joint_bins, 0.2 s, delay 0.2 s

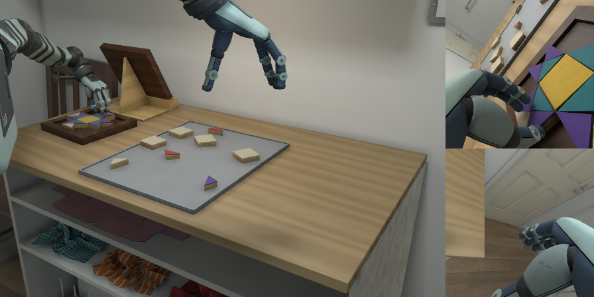R joints 157 46 55 108 72 -16 -32, 480 -250 337, 0 0 -100, 100 0 0, 81, tips 13 -10 103, 18 89 104, 3 90 105, -11 90 102. L joints 132 86 -8 41 -29 -86 -100, 303 627 46, 12 -16 -98, -57 80 -20, 29, tips 13 -18 105, 20 -60 105, 5 -60 105, -8 -34 56. Torso joints 686. Base. Camera 267 -853 499, 27 88 -38, 96 -29 0

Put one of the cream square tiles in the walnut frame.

128 128 128 128 128 128 128 255 128 128 128 128 128 128 128 128 128 128 128 128 135 126 118 128 92 130 164 101 128 130 128 128 126 128 128 126 128 128 128 128 128 128 128 128
